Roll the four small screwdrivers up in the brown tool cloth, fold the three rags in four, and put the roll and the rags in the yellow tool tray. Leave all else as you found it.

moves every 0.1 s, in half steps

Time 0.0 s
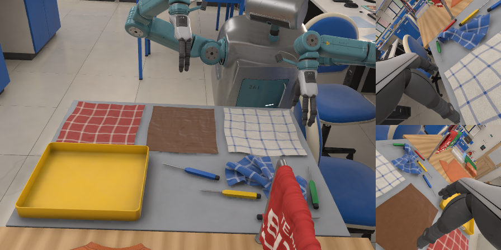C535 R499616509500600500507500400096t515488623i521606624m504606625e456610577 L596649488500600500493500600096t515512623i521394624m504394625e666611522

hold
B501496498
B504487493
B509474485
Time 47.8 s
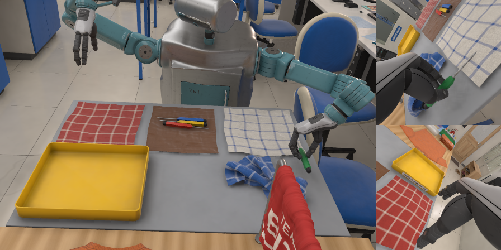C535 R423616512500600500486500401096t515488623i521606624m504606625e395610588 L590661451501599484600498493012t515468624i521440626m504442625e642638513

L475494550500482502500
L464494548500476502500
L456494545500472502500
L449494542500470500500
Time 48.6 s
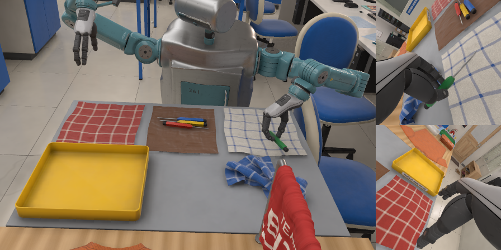C535 R423616512500600500486500401096t515488623i521606624m504606625e395609588 L570659470507599486594498534012t515468624i521440626m504442625e646636519

L439498534500466502500
L443500533500468500500e471480465
L445500533502468500500
L445498531504468499500
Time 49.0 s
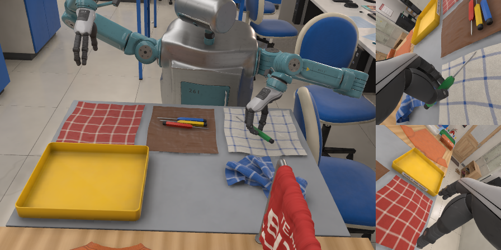C535 R423616512500600500486500401096t515488623i521606624m504606625e395610588 L558659477511599488583498556012t515468624i521440626m504442625e640632511

L444500529504466499500
L444500527506464499500
L442500527506462499500
L442500527506460497500
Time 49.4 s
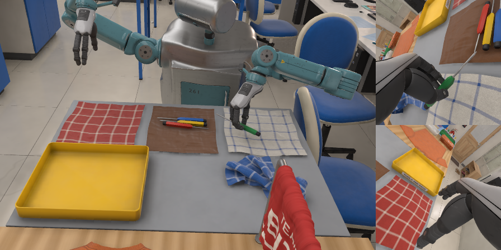C535 R423616512500600500486500401096t515488623i521606624m504606625e395609588 L546659484514599495565494575012t515468624i521440626m504442625e626627499

L442500525507462497500
L441500523507462497500e408458465
L442500525507464497500e410446479
L442498525507466497500e410444489
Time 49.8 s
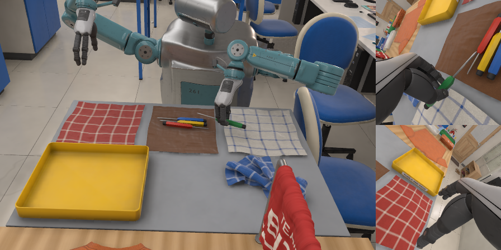C535 R423616512500600500486500401096t515488623i521606624m504606625e395609588 L534659489518598505542488590012t515468624i521440626m504442625e606618491

L441500523508468498500e418442499
L443500523506470499500e420448505
Re500500502 L445498523506474499500e425450512
L445500523506478499500e427460514
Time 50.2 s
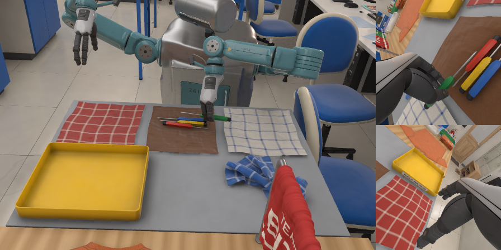C535 R423616513500600500486500401096t515488623i521606624m504606625e395609588 L521659495517598513521483596012t515468624i521440626m504442625e589606492

L447500522504482499500
L450500524502486500500
L453506521
L459510520502498500500
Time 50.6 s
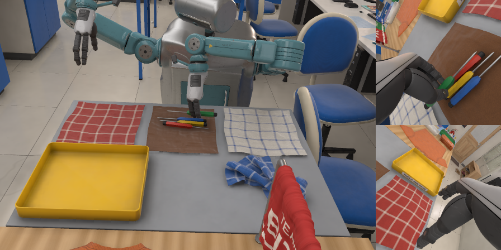C535 R423616512500600500486500401096t515488623i521606624m504606625e395609588 L510659500517597517510481598012t515468624i521440626m504442625e575603494

L467520517
L474528513
L481526510
L487518507
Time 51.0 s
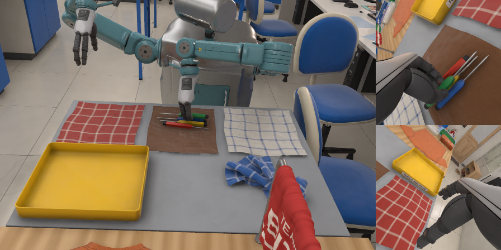C535 R423616512500600500486500401096t515488623i521606624m504606625e395609588 L504664503517597518510480598012t515468624i521440626m504442625e568605494

L493510503
hold
hold
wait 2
L500502500
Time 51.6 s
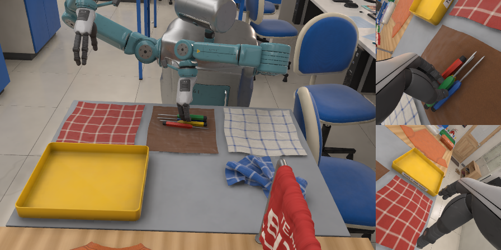C535 R423616512500600500486500401096t515488623i521606624m504606625e395609588 L504665503517597518510480598012t515468624i521440626m504442625e567606494

L500504500
hold
hold
hold
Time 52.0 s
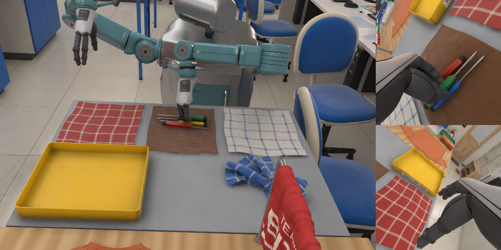C535 R423616512500600500486500401096t515488623i521606624m504606625e395609588 L504666503517597518510480598012t515468624i521440626m504442625e567606494

Lt501493498i500504498m500502499
Lt500501500i500501500m500501500
Li500499500m500499500
Lt500501500i500498500m500498500
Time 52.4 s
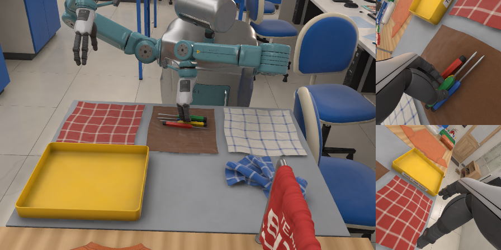C535 R423616512500600500486500401096t515488623i521606624m504606625e395609588 L503666503517597518510480598014t515469624i521440625m504441625e567606494

Lt500501500i500497500m500497500
Lt500503500i500496500m500496500
Lt500506500i500491500m500492500
Li500490500
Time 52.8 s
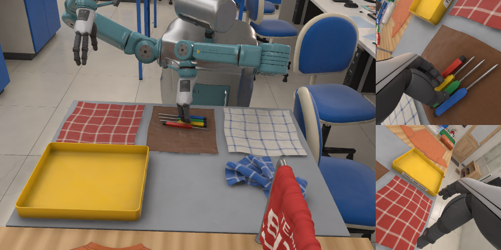C535 R423616512500600500486500401096t515488623i521606624m504606625e395609588 L503666503517597518510480598024t515473624i521433625m504434625e567606494

hold
Li500498500
Li501501500
hold
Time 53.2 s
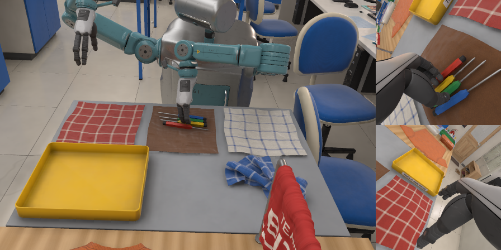C535 R423616512500600500486500401096t515488623i521606624m504606625e395609588 L504666503517597518510480598029t515475624i521430625m504432625e567606494

L500498500
L500494500i500501500
hold
hold
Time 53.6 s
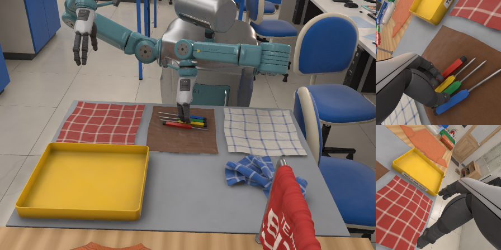C535 R423616512500600500486500401096t515488623i521606624m504606625e395609588 L504665503517597518510480598029t514475624i521431625m504432625e567606494

hold
L504488499
L508474498
L512468498e518478507
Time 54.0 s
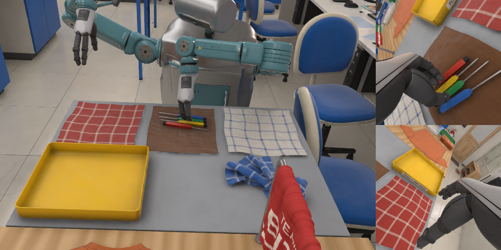C535 R423616512500600500486500401096t515488623i521606624m504606625e395609588 L505661503517597518510480598029t515475624i521431625m504432625e568605494

L518468499498498502500e521466514
L529470501499496506500e540458517
L542474504498494511500
L550480505497492515500
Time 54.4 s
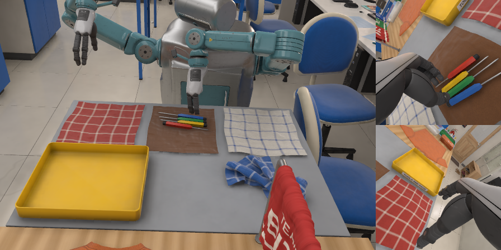C535 R423616512500600500486500401096t515488623i521606624m504606625e395609588 L511655503510598517508483598029t515475624i521431625m504432625e576597497

L554486506498490519500
L550490507498488521500
L546494507498490519500
L536498505499492515500
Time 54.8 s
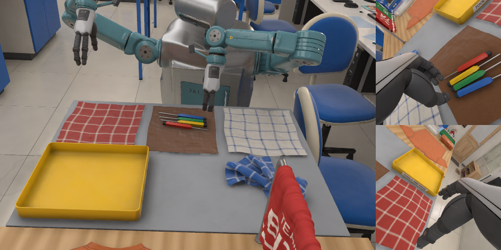C535 R423616512500600500486500401096t515488623i521606624m504606625e395609588 L521654505495599515503486599029t515475624i521431625m504432625e592598497

L525500503498494511500
L513500502
hold
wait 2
R500498500
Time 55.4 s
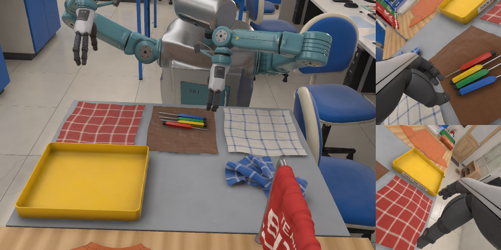C535 R423616512500600500486500401096t515488623i521606624m504606625e395609588 L523654505491599514502486599029t515475624i521431625m504432625e596598497

R500494502
R500488502e501486506 Le501492504
R500484502e502478510 L500502500e501488504
R500480502e504472511 L500502500e501486504
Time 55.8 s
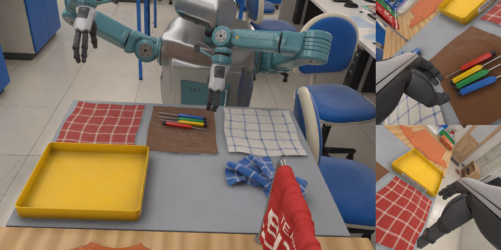C535 R423614513500600500486500401096t515488623i521606624m504606625e395606589 L523654505491599514502487599029t515475624i521431625m504432625e596597498

R500478500e504470511 Le501488504
R500474500e504466511 Le501486504
R500470502e505462513 Le501484504
R500468500498500500500e507456515 Le501484506
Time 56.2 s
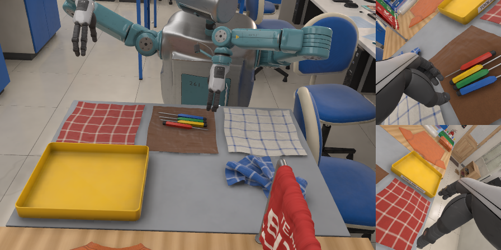C535 R423608513500600500486500401096t515488623i521606624m504606625e396599591 L523654505491599514502486599029t515475624i521431625m504432625e597594499

R500466500e507452515 Le499482506
R500462500e507450515 Le499480506
R500458500e509446513 L500502500e499480506
R500458500e509444513 Le499480506
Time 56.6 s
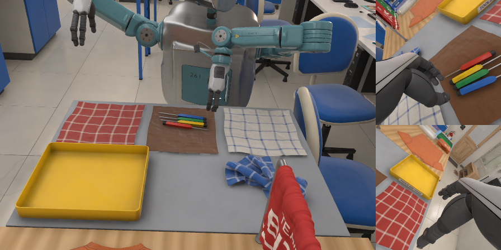C535 R423600513500600499486499401096t515488623i521606624m504606625e398588594 L523654505491599514502486599029t515475624i521431625m504432625e596590500

R500458500e509442515 Le498478509
R500456500e509442513 Le498478509
R500454500e509442513 Le498478509
R500454500e510442512 Le498478509
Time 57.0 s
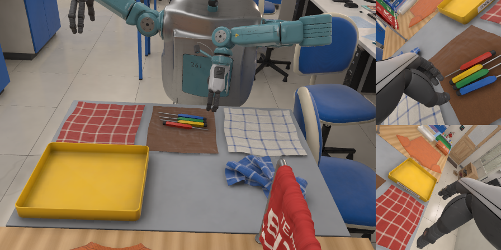C535 R423590513500600499486499401096t515488623i521606624m504606625e400575597 L523654505491599514502486599029t515475624i521431625m504432625e596585502

R500456500e510444510 Le498480509
R500456498e510446508 Le497482507
R500456498e510446508 Le497482507
R500460500e508448509 Le497482507
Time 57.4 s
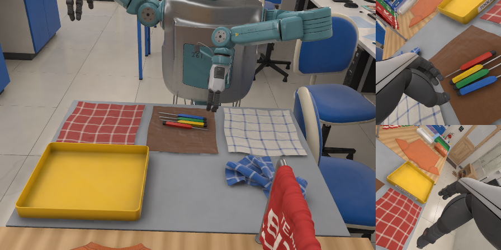C535 R423580513500600499486499401096t515488623i521606624m504606625e402563599 L523654505491599514502486599029t515475624i521431625m504432625e595581504

R500460500e505450507 Le496480509
R500462500e505450507 Le496480509
R500464498e505450507 L500498500e496480509
R500468498e505452507 Le496480509
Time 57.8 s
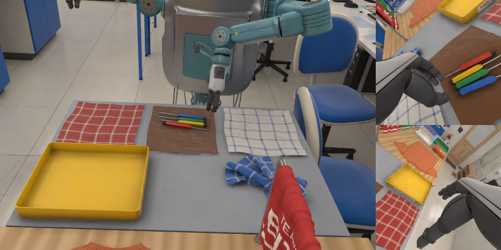C535 R423572513500600499487499401096t515488623i521606624m504606625e404552601 L523654505491599514502486599029t515475624i521431625m504432625e594576505

R500470500e505456505 Le495482507
R500474500e505464503 Le495488507
R500476498e504470501 Le497490505
R500480498e504474501 Le497492505
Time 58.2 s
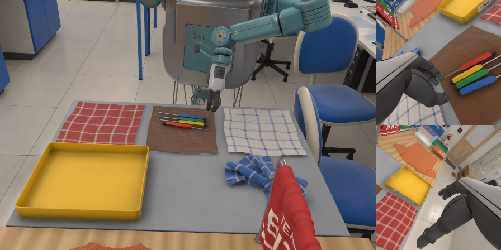C535 R423567513500600499486499401096t515488623i521606624m504606625e405544602 L523654505491599514502486599029t515475624i521431625m504432625e593573507

R500484500500500500500e502480502 L500498500
R500488500e502486500
Re502490500 L500498500
R500496498
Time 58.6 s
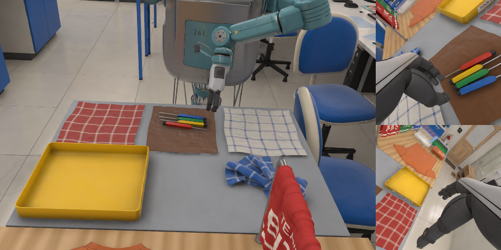C535 R423564512500600500486500401096t515488623i521606624m504606625e405540602 L523654505491599514502486599029t515475624i521431625m504432625e593572507

hold
hold
hold
R500492502 L500500500
R501484504e503484504 Le498494502
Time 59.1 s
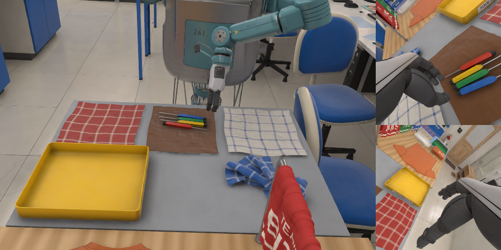C535 R423563512500600500486500401096t515488623i521606624m504606625e405540602 L523654505491599514502486599029t515475624i521431625m504432625e593572507

R500474502e503470506 Le495490505
R500468502e505460505 Le495488507
R500468502e505460503 Le495488507
R500470498e505462503 Le493486507
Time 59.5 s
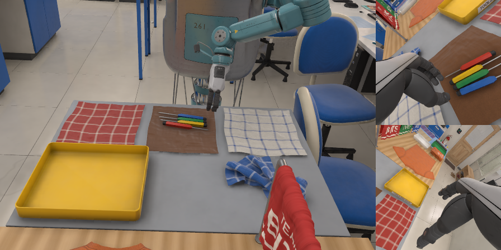C535 R423558513500600499486499401096t515488623i521606624m504606625e406533603 L523654505491599514502486599029t515475624i521431625m504432625e592570509

R500472498e504466501 L500500500e495488507
R500480498e502474502 Le497492505
R500488498e502484500 L500498500
hold
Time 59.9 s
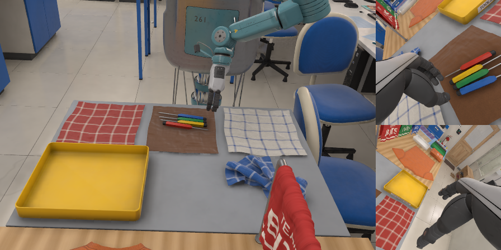C535 R423553513500600499486499401096t515488623i521606624m504606625e407527603 L523654505491599514502486599029t515475624i521431625m504432625e591568510

hold
hold
L500498500
hold
R500500500
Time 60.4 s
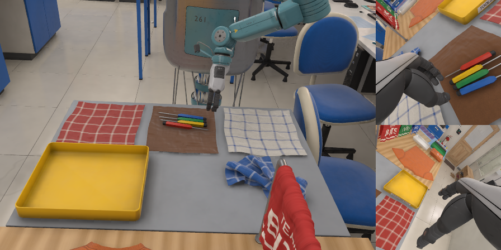C535 R423553512500600499486499401096t515488623i521606624m504606625e407527603 L523654505491599514502486599029t515475624i521431625m504432625e591568510

R502502500501502496500
R504504499500506488500
R508508498496510480500
R509510496495512474500e494510509
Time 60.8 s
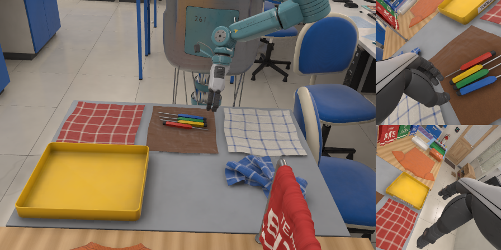C535 R424553512508600499482500402096t515488623i521606624m504606625e406528604 L523654505491599514502486599029t515475624i521431625m504432625e591568510

R511512496496516466500e494510511
R515512495496522458500e490516514
R519514494496526448500e485522515
R521512492497530440500e483528516
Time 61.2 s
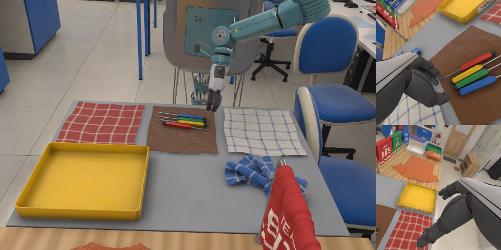C535 R427556511532595494470503405096t515488623i521606624m504606625e404532606 L523654505491599514502486599029t515475624i521431625m504432625e591568510

R522508490497534433500e483532516
R522506486502536424500e482536514
R521502484504538416500e482538514
R517498481509540409500e480542514
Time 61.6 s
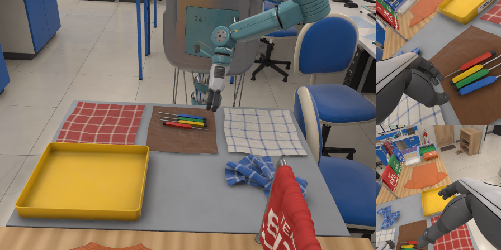C535 R435556507577560478453528416096t515488623i521606624m504606625e400539610 L523654505491599514502486599029t515475624i521431625m504432625e591568510

R512496479514542402500e480546512
R508496476518542393500e481548510
R501498473525542387500e481554506
R492502469532540382500
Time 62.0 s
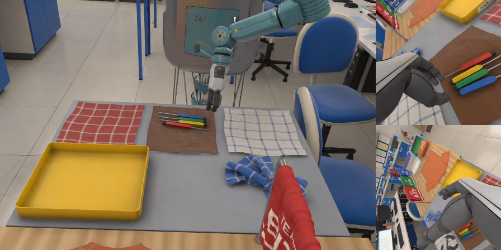C535 R437553501589497454470572437096t515488623i521606624m504606625e396549611 L523654505491599514502486599029t515475624i521431625m504432625e591568510

R488512468537538377500
R483526467545536373500e487556494
R483538465550532370500e488560488
R487554462554530369500e490560480
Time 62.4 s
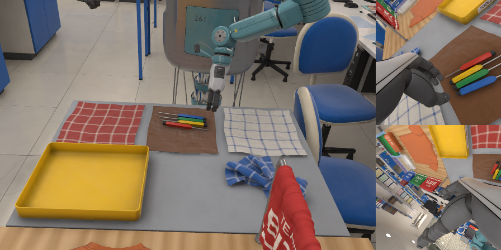C535 R433555494552453429527588461096t515488623i521606624m504606625e393562610 L523654505491599514502486599029t515475624i521431625m504432625e591568510

R493574463557528371500e492556477
R501592465559526375500
R512608467561526380500
R525620473562528386500
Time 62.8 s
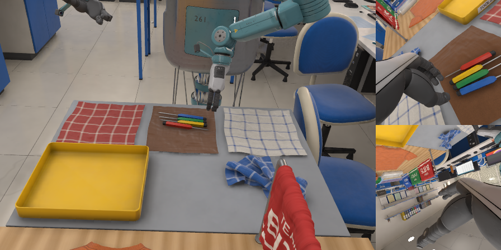C535 R430576484487476404592534479096t515488623i521606624m504606625e392574604 L523654505491599514502486599029t515475624i521431625m504432625e591568510

R541624480563528392500e502544457
R553626492562528400500e505534452
R566620504561528407500e507532452
R574622516563530415500e511530449
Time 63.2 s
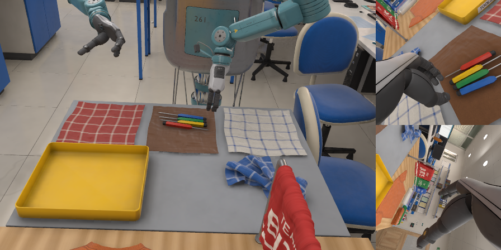C535 R440605482472538412589475461096t515488623i521606624m504606625e393583594 L523654505491599514502486599029t515475624i521431625m504432625e591568510

R576610526561532423500e513524449
R578602536556532432500e513518449
R573594543554532443500e515514448
R564582547552534451500e515510450
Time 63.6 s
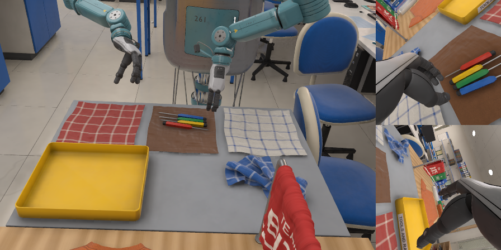C535 R457629491485581444558461428096t515488623i521606624m504606625e396588583 L523654505491599514502486599029t515475624i521431625m504432625e591568510

R557572550547534460500e517506452
R547564552543534469500e518502454
R538556552538534476500e516500458
R528548550533532483500e515498462
